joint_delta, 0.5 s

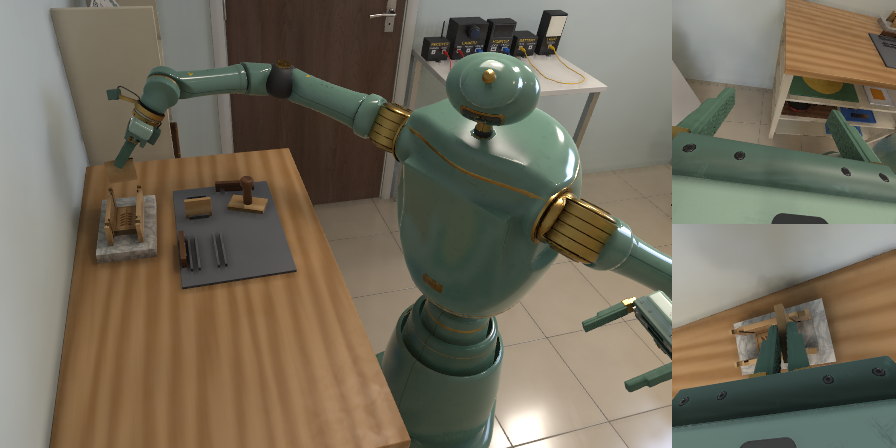R joints 127 72 -113 64 -104 67 3, 611 -629 1026, 58 -13 -80, -44 -88 -18, 9. L joints -45 30 97 140 -82 92 -62, 255 410 1062, 76 -44 -48, -51 -86 -2, 110. Torso joints 249. Base. Camera 978 507 1728, -55 -57 -62, -75 66 6

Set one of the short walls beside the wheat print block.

R491499477495531462506491 L500501503499502501501500 T499 B500500500
